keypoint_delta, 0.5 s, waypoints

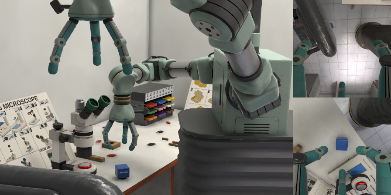R -79 509 1586, 0 100 0, -16 0 -99, 72, tips 0 -44 147, 37 22 147, -38 22 147. L -106 132 929, 1 100 0, 0 0 100, 142, tips 0 82 147, 71 -41 147, -71 -41 147. Base. Camera 638, 0 21 98, 100 -2 0

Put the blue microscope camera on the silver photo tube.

R501579501504499503496500496t500500500i500500500m500500500 L500500500500500500500500500 B500500500
